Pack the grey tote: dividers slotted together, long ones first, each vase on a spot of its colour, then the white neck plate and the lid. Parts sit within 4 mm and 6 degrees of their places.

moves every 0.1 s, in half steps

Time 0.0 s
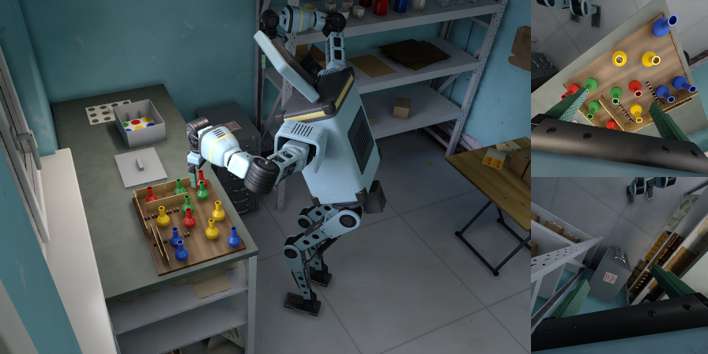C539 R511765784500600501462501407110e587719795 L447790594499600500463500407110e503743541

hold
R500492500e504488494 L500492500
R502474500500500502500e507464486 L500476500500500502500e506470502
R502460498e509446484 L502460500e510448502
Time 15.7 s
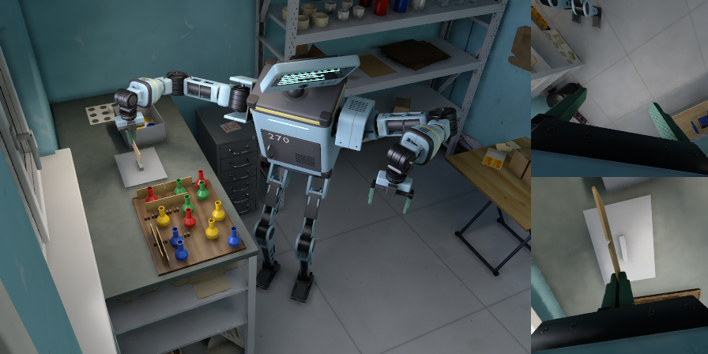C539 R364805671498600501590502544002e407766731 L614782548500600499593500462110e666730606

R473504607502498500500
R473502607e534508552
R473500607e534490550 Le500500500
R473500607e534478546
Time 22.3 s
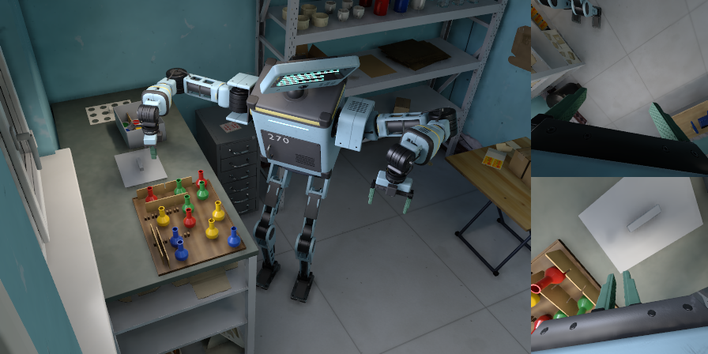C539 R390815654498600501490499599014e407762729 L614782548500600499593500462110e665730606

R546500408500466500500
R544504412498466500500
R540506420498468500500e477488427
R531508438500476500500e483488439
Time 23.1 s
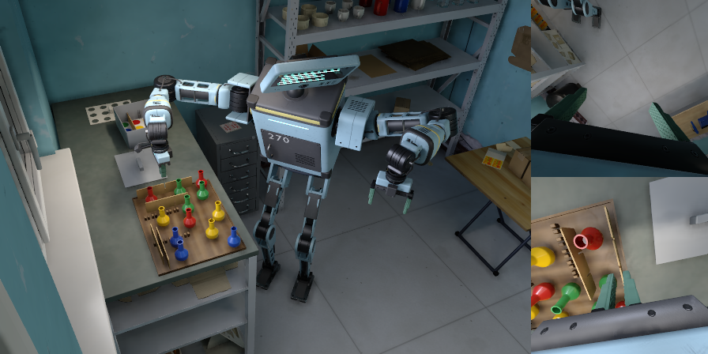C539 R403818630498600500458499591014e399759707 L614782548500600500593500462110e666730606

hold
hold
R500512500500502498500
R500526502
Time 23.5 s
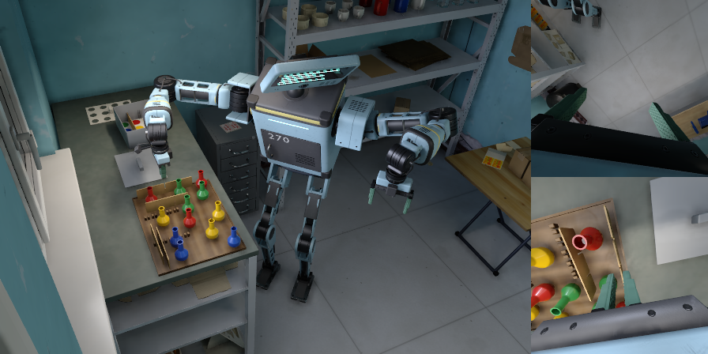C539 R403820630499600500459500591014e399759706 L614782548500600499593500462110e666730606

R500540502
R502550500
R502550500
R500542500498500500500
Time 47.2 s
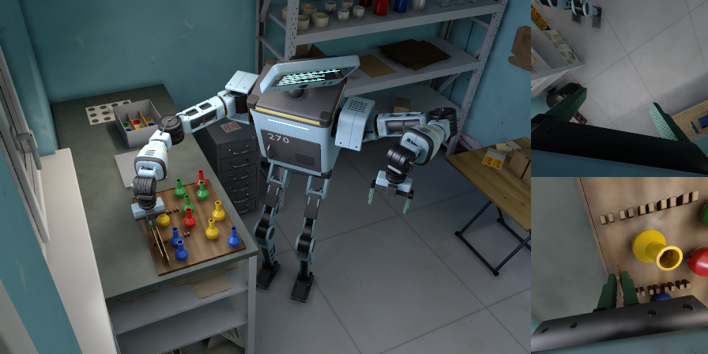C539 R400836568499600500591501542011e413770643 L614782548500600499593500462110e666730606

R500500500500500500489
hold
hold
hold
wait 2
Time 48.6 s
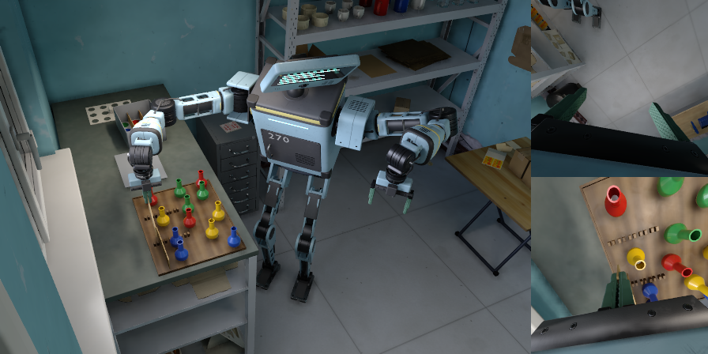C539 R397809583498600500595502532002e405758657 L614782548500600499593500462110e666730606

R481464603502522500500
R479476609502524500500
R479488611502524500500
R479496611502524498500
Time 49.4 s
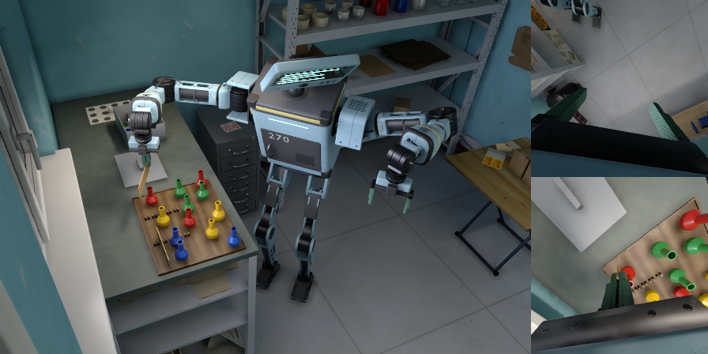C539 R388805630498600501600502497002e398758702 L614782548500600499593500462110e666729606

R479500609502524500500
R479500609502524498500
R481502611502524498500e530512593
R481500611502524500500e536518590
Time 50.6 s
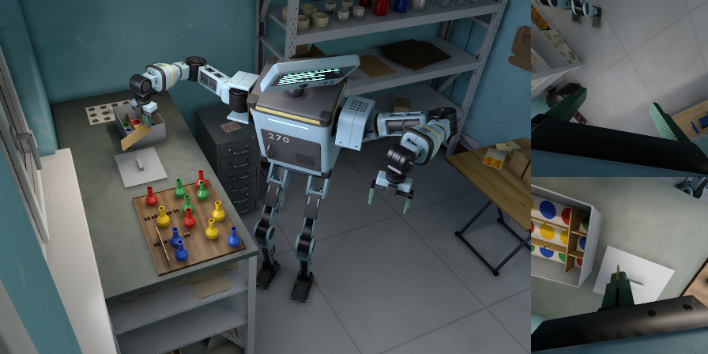C539 R376805699501600504585501447002e426759754 L614782548500600499593500462110e666730606

R479500609502524500500
R479500609502524500500
R479500609502524500500e535502524
R481500609502524500500e531504521
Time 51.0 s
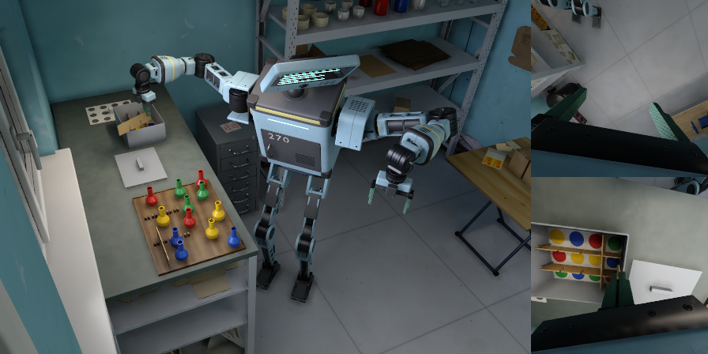C539 R370804726502600504572501431002e435758761 L614782548500600500593500462110e666730606

R481502609500524500500e523500515
R479502609500524500500e519498511
R479502607502524500500e510498506
R481500607502524500500
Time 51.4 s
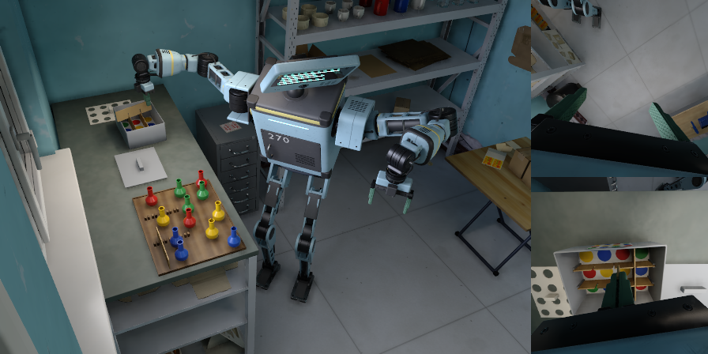C539 R367805747503600504560501420002e439758764 L614782548500600499593500462110e666730606

R483502599502522500500
R482504589502520500500
R487506563502514500500
R492508538500508500500
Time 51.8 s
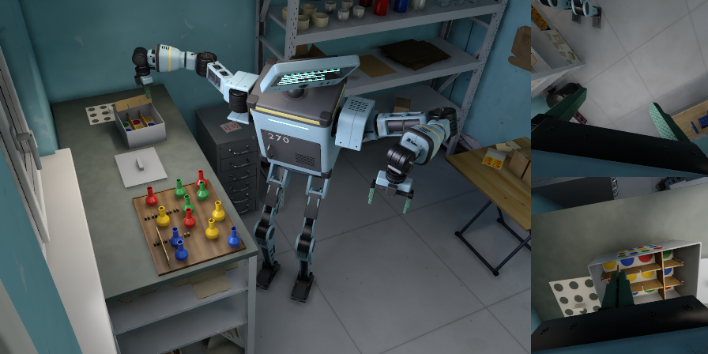C539 R363805767504600504548502412002e438757763 L614782548500600499593500462110e666730606

R497504516
R498502504
hold
hold
R500508498502500500500
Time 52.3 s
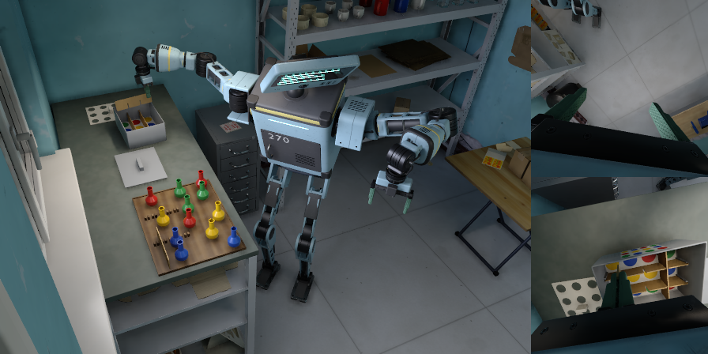C539 R363806768504600504547502412002e437757763 L614782548500600499593500462110e666730606

R500516498
R498516498
R496514498
R496516498498500502500
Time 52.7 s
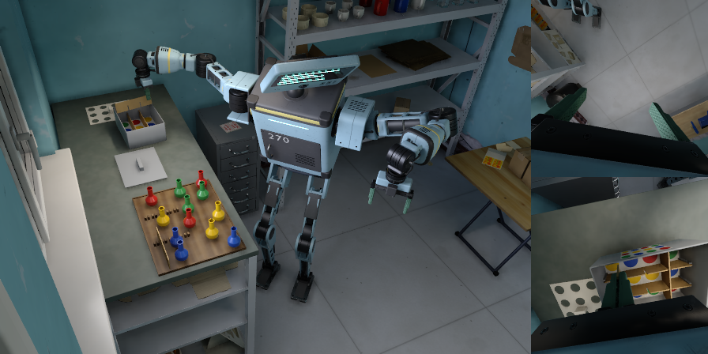C539 R363809768505600505547502412002e437759762 L614782548500600499593500462110e666730606

R498520498
R500530500496500504500
R502540500496500506500
R502542500498500506500
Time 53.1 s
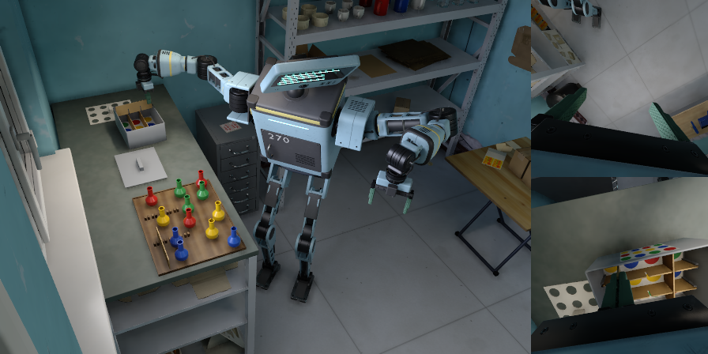C539 R363816768501600503547502412002e439762764 L614782548500600499593500462110e666730606

R500538502
R500534502
R500534500
R500540500
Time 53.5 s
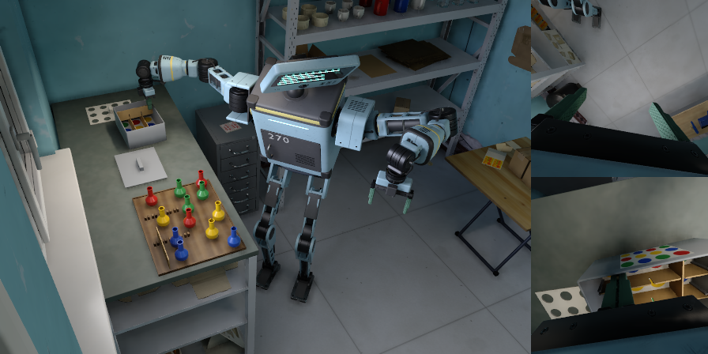C539 R363823768500600502547502412002e440765764 L614782548500600499593500462110e666730606

R500548500
R500548500
R500540500
R500530500
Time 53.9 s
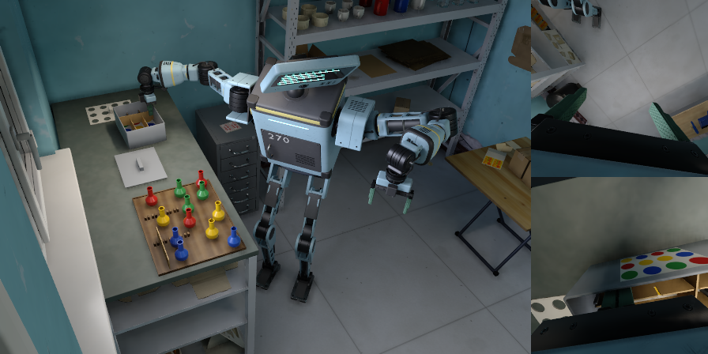C539 R363832768499600502547502412002e440769764 L614782548500600499593500462110e666730606

R500522500
hold
hold
hold
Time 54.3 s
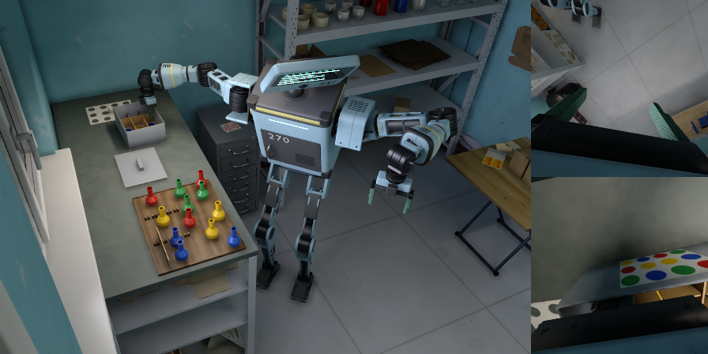C539 R363835768500600502547502412002e439770763 L614782548500600499593500462110e666730606

R500502500500500500512
hold
hold
hold
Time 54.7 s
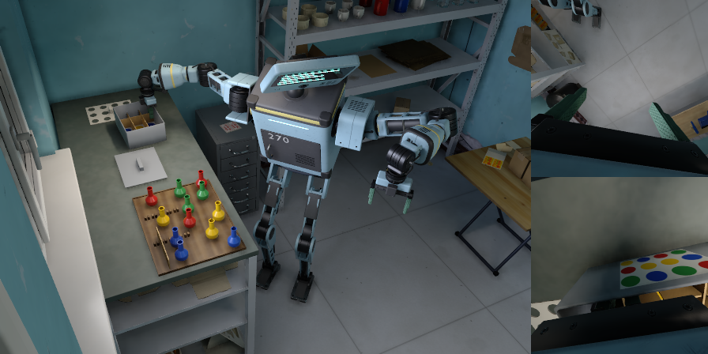C539 R363835768500600502547502412014e439770763 L614782548500600499593500462110e666730606

R500492500
R500480500
R500458498
R502432494e506476506
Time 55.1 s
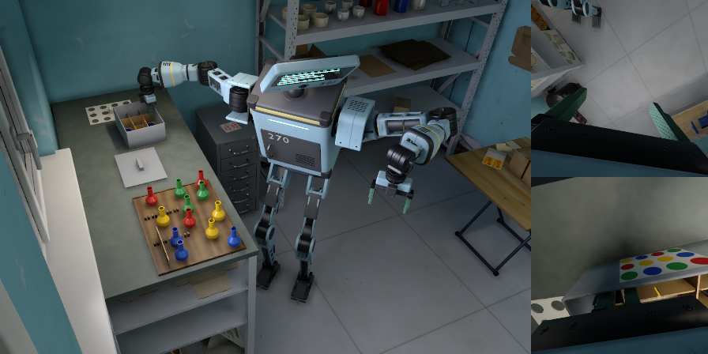C539 R363830768500600502547502412014e440768764 L614782548500600499593500462110e666730606

R507422474500494500500e508476508
R513428443500488500500
R518450417500484500500
R521476401500480500500
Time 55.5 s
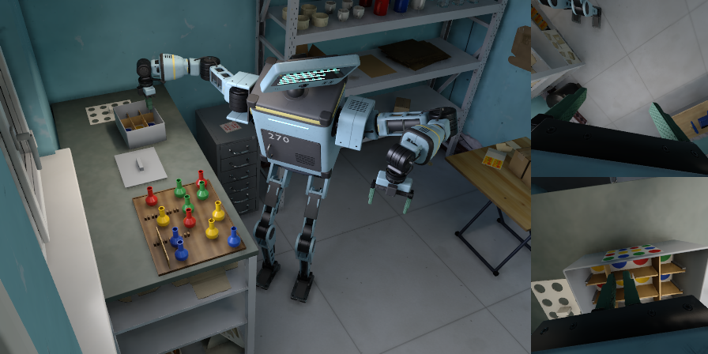C539 R365816757499600503553503416014e442763765 L614782548500600499593500462110e666730606

R523494393500478498500
R523500393498478498500
R523502393498476500500e484506491
R523500393500476500500e481508489
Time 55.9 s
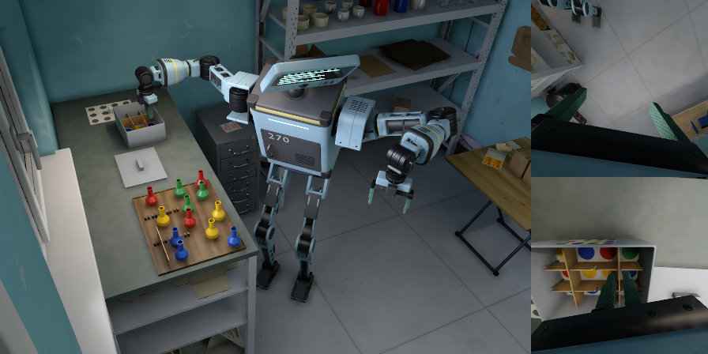C539 R370815733499600502567502426014e441763765 L614782548500600499593500462110e665730606

R523500391500478500500e469504481
R523500391498478498500e467502480
R523500393498478498500e461502474
R525500393500478500500e457500470
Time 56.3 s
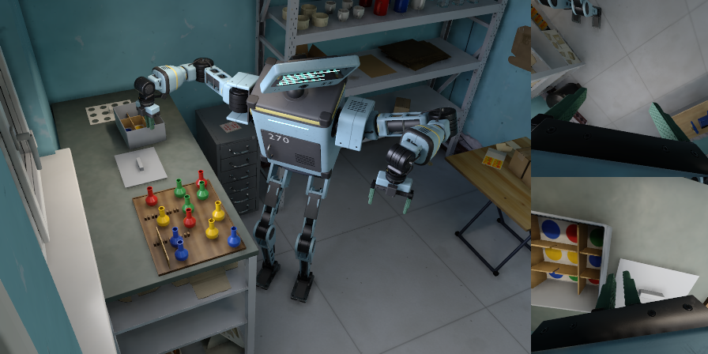C539 R375815710499600502579502438014e433763760 L614782548500600500593500462110e665730606

R523498393500478500500e452498464
R523500393500478500500e446496454
R523500393500478500500e446498450
R523498393498478500500e445496445
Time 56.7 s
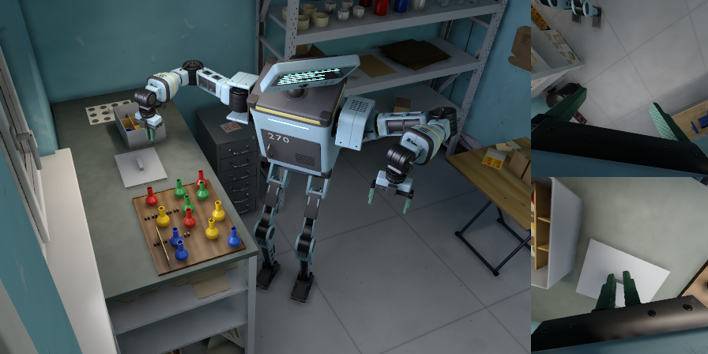C539 R380815686498600502588502452014e422763751 L614782548500600499593500462110e666729606

R523500393498476498500e445496439
R523500393500478498500e445496431
R523500391500478500500
R523500391500478500500
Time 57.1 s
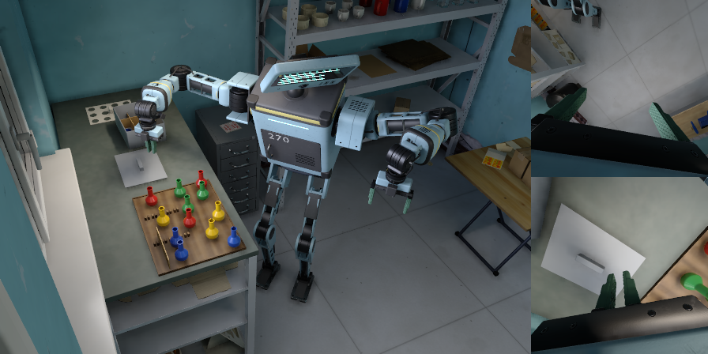C539 R386815663499600502595501468014e410762735 L614782548500600500593500462110e665730606

R523498393498478500500
R525498393498478500500
R525500393500478500500
R523500393500478500500
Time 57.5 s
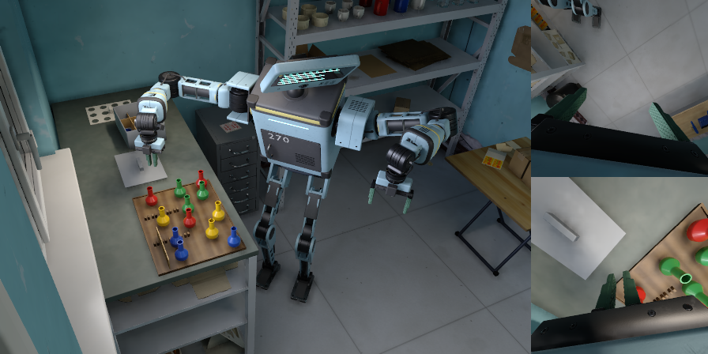C539 R390815642499600501598501482014e401760715 L614782548500600499593500462110e665730606

R523498393498478500500
R523498393498476500500e485492399
R525500393500476500500
R523498393500478500500
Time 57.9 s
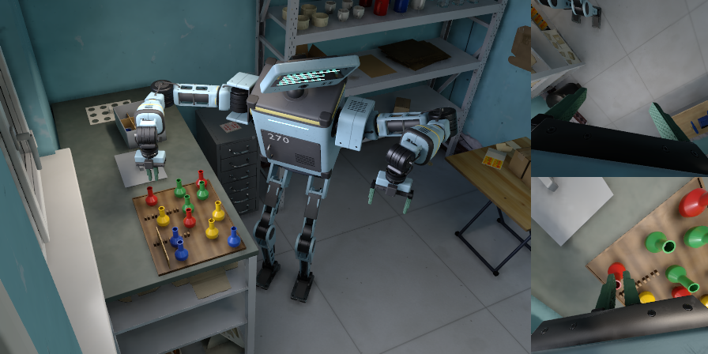C539 R395815619499600501600501499014e397759692 L614782548500600499593500462110e665730606

R525500393498478500500
R523500393498478500500
R523498393498478502503
R525500393498478502500
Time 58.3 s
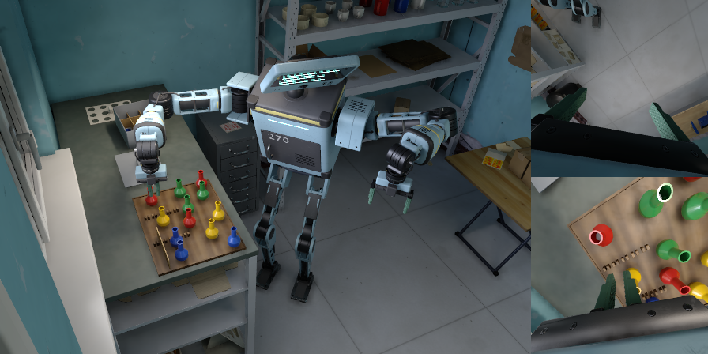C539 R401815592499600500598501518017e400759669 L614782548500600499593500462110e665730606

R525500393500478500500e541494394
R523500393500478500500e551492391
R521500395498478500500
R522508405498480500500
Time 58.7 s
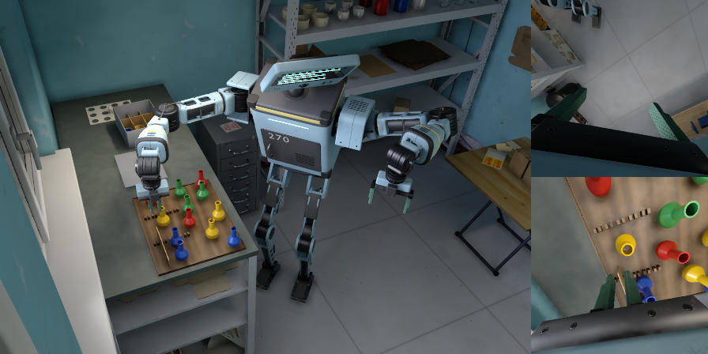C539 R406816569499600501594500534017e411759646 L614782548500600500593500462110e665729606

R517510427498486500500
R510516455500492502500
R501516480500496502500
R500508494498498500500
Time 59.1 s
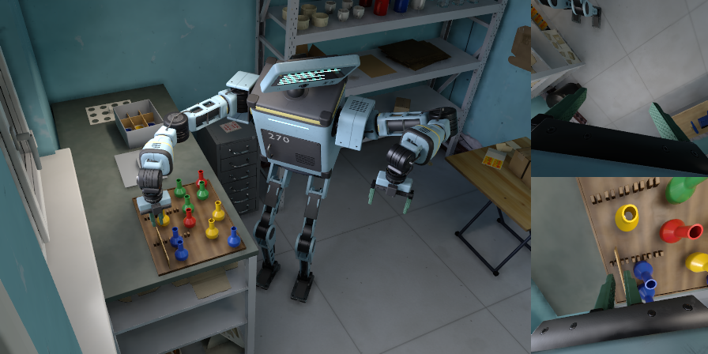C539 R409818558499600501591501541017e421760634 L614782548500600499593500462110e666729606

hold
hold
hold
R498512500
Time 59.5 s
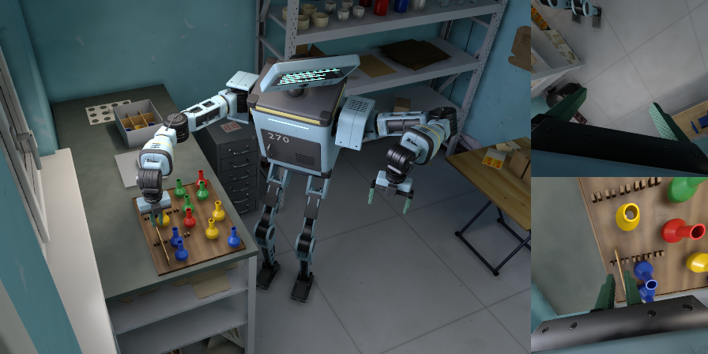C539 R409819558499600500591501542017e420761634 L614782548500600499593500462110e666729606

R498526500500502500500
R500540500
R500550500
R500548498
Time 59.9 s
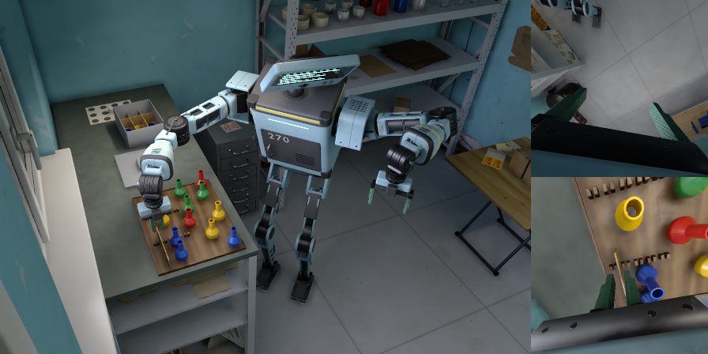C539 R408825558499600500591501541017e421765634 L614782548500600499593500462110e666729606

R500542500
R500532500
R500526500
R500516498
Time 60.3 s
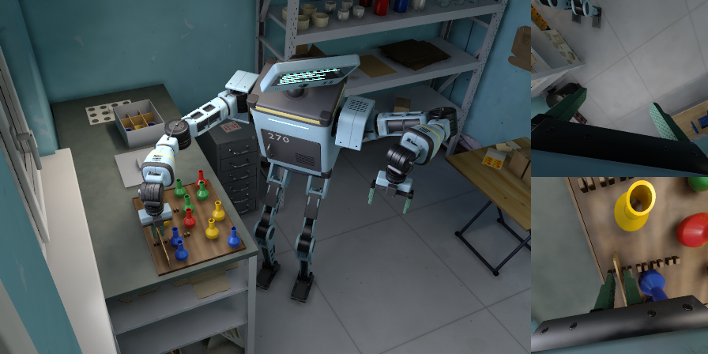C539 R408833558499600500591501541017e422769633 L614782548500600499593500462110e666730606

R500508500
hold
hold
hold
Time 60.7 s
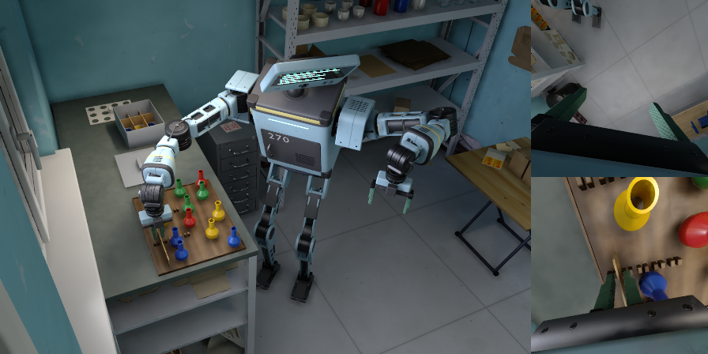C539 R408835558499600500591501541017e422769633 L614782548500600499593500462110e666729606

R500500500500502500483
hold
hold
hold
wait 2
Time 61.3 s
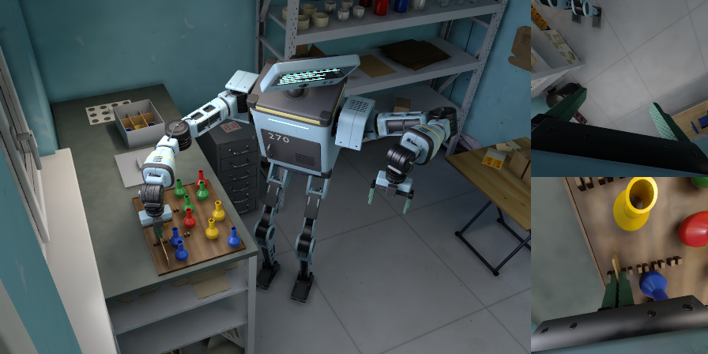C539 R408835558499600500592501540002e422769633 L614782548500600499593500462110e666729606

R500488500
R500470500e494478502
R498442506
R497422516500502500500
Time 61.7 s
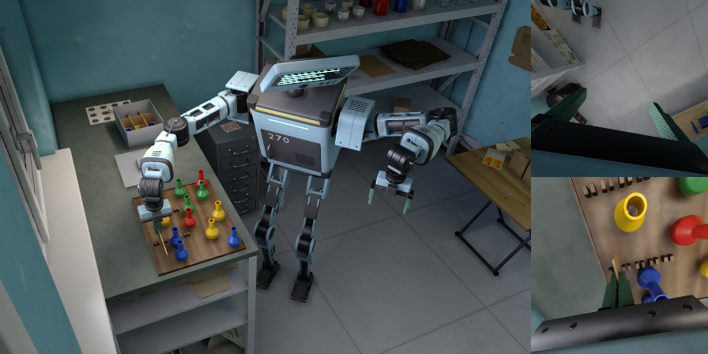C539 R408829558499600500592501540002e420765634 L614782548500600500593500462110e666730606

R492412536500508500500
R487416557502512500500
R482430577502516500500e447462575
R480446591502520500500
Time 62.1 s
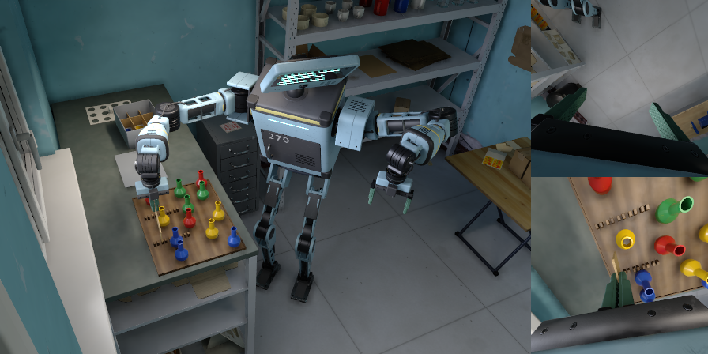C539 R405810572498600500595502530002e410757646 L614782548500600500593500462110e666730606

R477464601502522500500
R475476605502524500500
R475488607502524498500
R475496607502524498500
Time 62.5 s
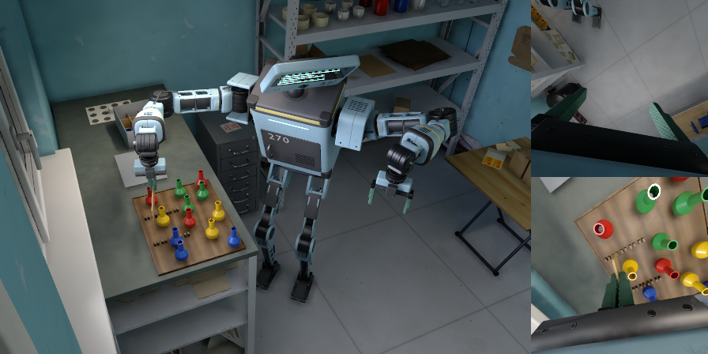C539 R400805594498600500599501513002e401755668 L614782548500600499593500462110e666730606

R475500607502524500500e479502603
R475502607502524500500e487502603
R475500607502524500500
R473502607502524498500
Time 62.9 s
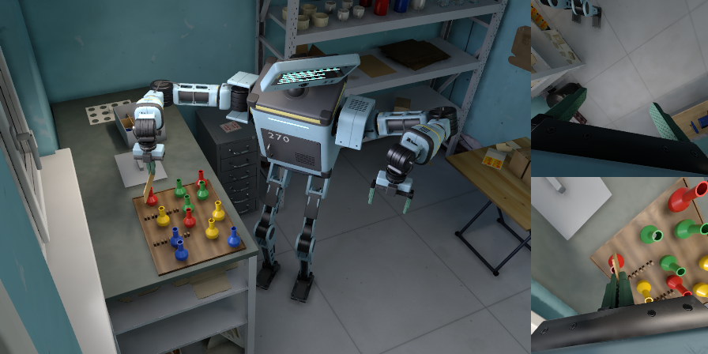C539 R395805618498600501600502495002e397756691 L614782548500600499593500462110e666729606

R475504607502524498500
R475500607502524500500
R475500607502522500500
R475500607502522500500
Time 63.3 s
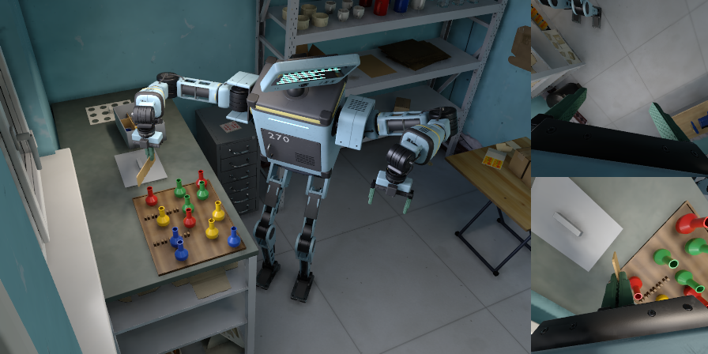C539 R389805641499600502597501478002e400758713 L614782548500600499593500462110e666729606

R475500607502524500500e528516589
R475500605502524500500e534520584
R477500605502524498500e538520580
R477498607502524498500e544516576
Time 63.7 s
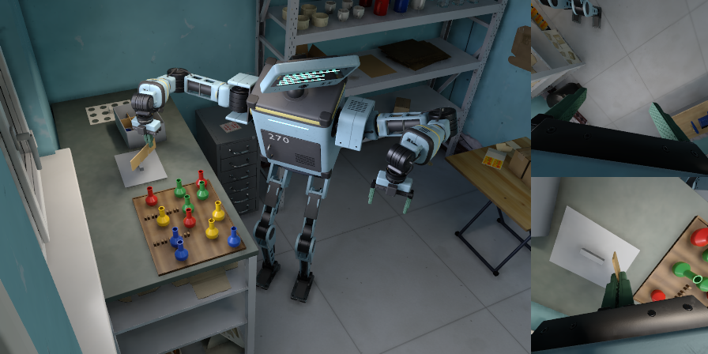C539 R384804664500600503592501460002e408762732 L614782548500600499593500462110e666730606

R477502607502524500500e548516574
R475504607502524500500e551504570
R475502605500524500500e553482566
R475500605502522500500e553474560
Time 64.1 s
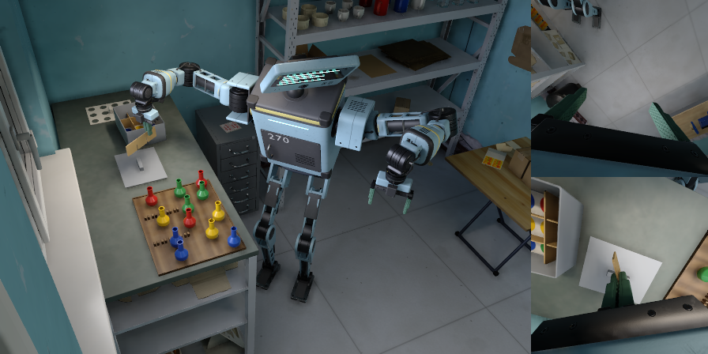C539 R379805688501600504583501444002e419763747 L614782548500600499593500462110e666730606

R475498605502524500500e553470554
R475500605502524500500e550472546
R475500605500524500500
R475500605500524500500
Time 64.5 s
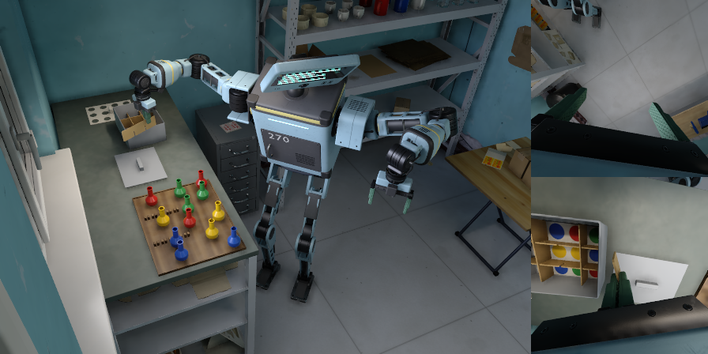C539 R373805711502600504572501430002e430757757 L614782548500600499593500462110e666729606

R477502607502524500500
R477500607502522500500e531500521
R475500605502522500500e523504515
R475502601500524500500
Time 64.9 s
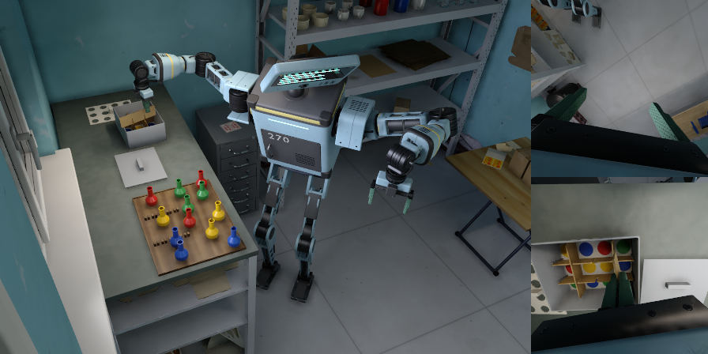C539 R369805731503600504560502420002e436757762 L614782548500600500593500462110e666730606

R478504595500522500500
R482506585502520500500
R487506561502514500500
R492506536502508500500
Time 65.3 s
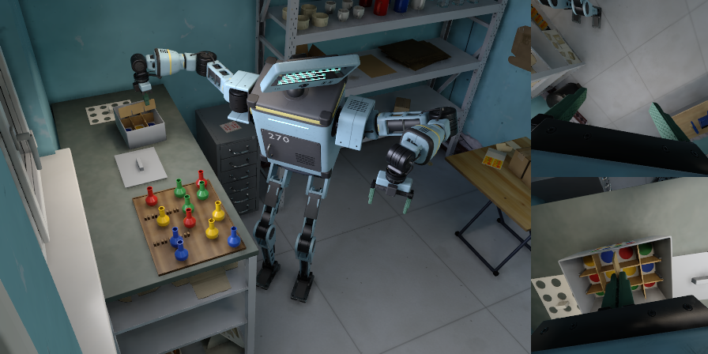C539 R365806750504600504548501412002e438756763 L614782548500600499593500462110e666729606

R495504516
hold
hold
hold
R500508498
